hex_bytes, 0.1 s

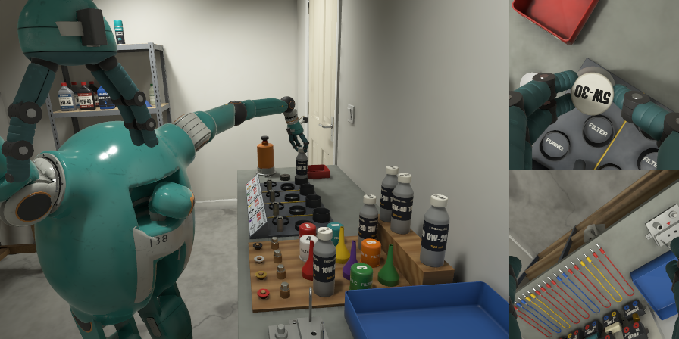R -180 77 359, 1 100 0, 50 0 86, 126, tips 0 -75 146, 12 74 147, -12 74 147. L 209 385 1579, 31 92 23, 53 3 -85, 27, tips 0 22 145, 12 -22 146, -12 -23 147. Base. Camera 572, -1 29 96, 100 4 0

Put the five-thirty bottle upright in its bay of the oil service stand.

800800800800800800000800800800800800800800800800800800800800800800E70800800800800800800800800800800800800
